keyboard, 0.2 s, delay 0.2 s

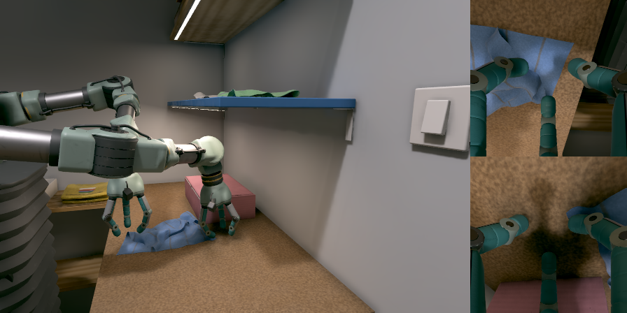R -37 362 819, 16 98 9, -84 9 53, 47, tips 0 -32 147, 27 15 147, -27 16 147. L -282 320 736, 0 100 0, -60 0 -80, 47, tips 0 31 147, 27 -16 147, -27 -16 147. Base. Camera 385, 0 17 99, 100 -1 0

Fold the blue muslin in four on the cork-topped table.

R> f2
